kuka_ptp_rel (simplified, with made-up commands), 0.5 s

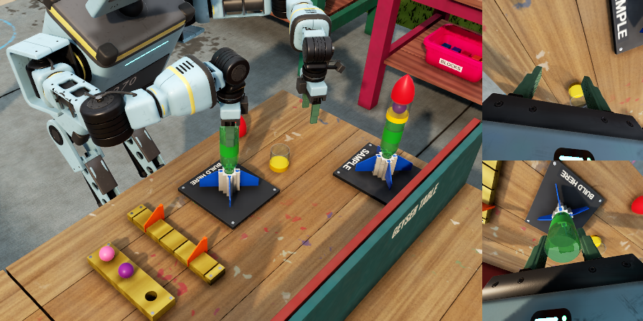R joints 129 19 -86 91 -80 97 -148, 501 -51 206, 0 0 -100, -65 76 0, 50. L joints 126 43 -96 90 96 -89 95, 562 257 133, 1 0 -100, 75 -66 1, 70. Torso joints 390. Base. Camera 1185 -928 1105, -44 60 -66, 80 61 2

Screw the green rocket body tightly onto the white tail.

R: PTP_REL {A1 2.07, A2 -0.15, A3 -3.09, A4 -0.18, A5 1.82, A6 -2.05, A7 53.58}
R: GRIP(47.9)
L: PTP_REL {A1 -0.17, A2 -0.03, A3 -0.07, A4 -0.05, A5 -0.05, A6 0.12, A7 -0.03}
SET_torso({t1 1.0})
